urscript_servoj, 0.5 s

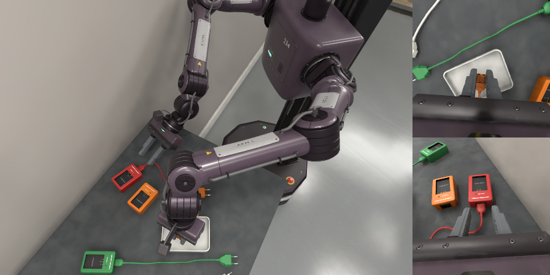R joints 107 -9 -122 74 -32 -23 -32, 641 192 52, 73 38 -57, 46 -89 0, 37. L joints 121 42 -139 60 -73 26 -32, 597 473 68, 9 9 -99, 71 -71 0, 15. Torso joints 576. Camera 617 667 854, -19 -52 -83, -96 27 5
servoj([1.8656, -0.1536, -2.1252, 1.2937, -0.5588, -0.3945, -0.5586]) # right
rq_move(169) # right
servoj([2.1043, 0.7414, -2.4255, 1.0395, -1.2763, 0.4536, -0.5511]) # left
rq_move(220) # left
set_torso([0.576])

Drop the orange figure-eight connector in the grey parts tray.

servoj([1.8651, -0.1534, -2.1259, 1.2946, -0.5577, -0.3959, -0.5585]) # right
servoj([2.0037, 0.7657, -2.3353, 1.0295, -1.2602, 0.3796, -0.5478]) # left
rq_move(169) # left
